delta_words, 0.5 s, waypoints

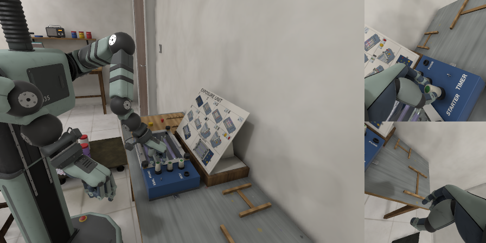R -186 364 344, 0 100 0, 98 0 -18, 23, tips 13 15 105, 13 64 106, 6 37 63, -8 34 55. L -77 465 606, -1 100 -1, -100 -1 -9, 8, tips 13 -24 104, 13 -51 105, 6 -37 52, -8 -36 47. Base. Camera 1376, 2 42 91, 100 -4 0

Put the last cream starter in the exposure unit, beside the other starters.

R away 1 tipaway 0 open 1t500500500i500500500m500500500r500500499 L down 11 away 1 tipaway 0 close 8t502480493i503519492m500500501r500501501 B500499500
